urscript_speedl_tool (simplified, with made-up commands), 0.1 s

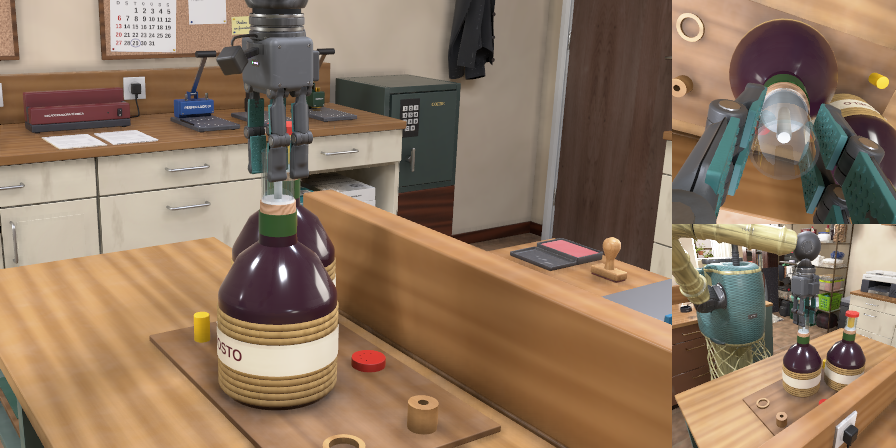R -66 211 1001, 1 100 1, -54 -1 84, 36. Camera 516, 1 28 96, 100 -2 0

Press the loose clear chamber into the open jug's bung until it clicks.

speedl(in_tool([-0.001, 0.001, 0.000, 0.00, 0.00, 0.00]), a=5)
rq_move(254)
